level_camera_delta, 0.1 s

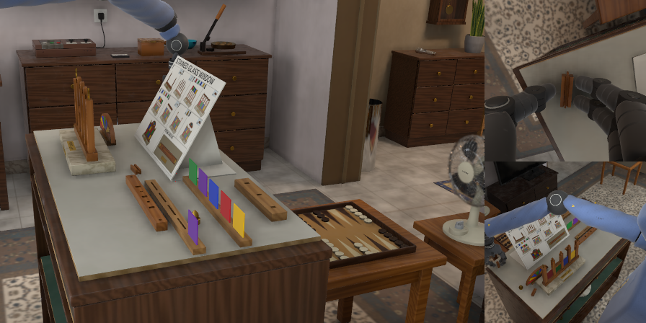R -211 575 2037, -1 100 -1, 1 -1 -100, 25, tips 0 -25 177, 15 23 178, -15 23 178. Base. Camera 610, 1 34 94, 100 -4 0

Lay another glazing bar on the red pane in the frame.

R500501499500500500491t500505500i500497500m500496500 B500500500
